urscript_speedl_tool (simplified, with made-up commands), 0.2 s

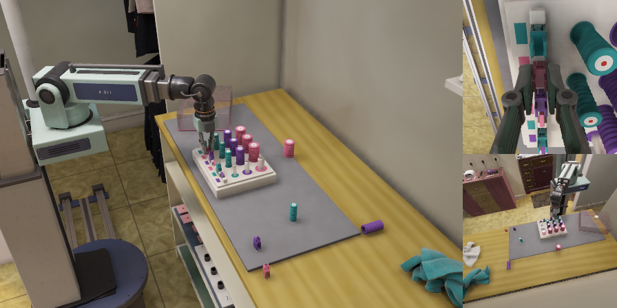R -110 903 1345, 0 100 0, 93 0 38, 13. Base. Camera 1854, -2 57 82, 100 3 0

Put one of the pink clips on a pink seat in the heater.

speedl(in_tool([0.000, -0.001, 0.002, 0.00, 0.00, 0.00]), a=5)
rq_move(182)
set_base([0.000, 0.000, 0.00])
